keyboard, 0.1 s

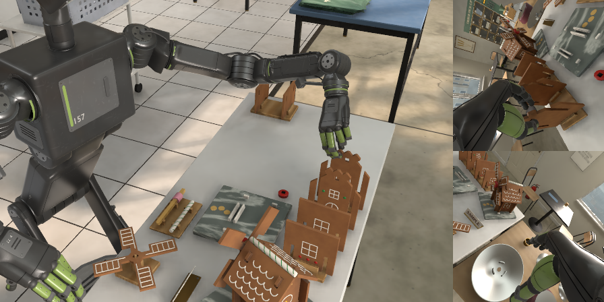R -301 673 518, -1 100 0, 99 1 -14, 96, tips 15 -12 123, 21 106 124, 4 106 125, -13 107 122, -28 104 102. L 291 768 1033, 36 91 -19, 46 0 89, 26, tips 15 -26 125, 23 -67 125, 6 -67 125, -10 -40 66, -21 -39 60. Base. Camera 954, 0 60 80, 100 0 0

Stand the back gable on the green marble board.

L> d2 f7 s1 x1
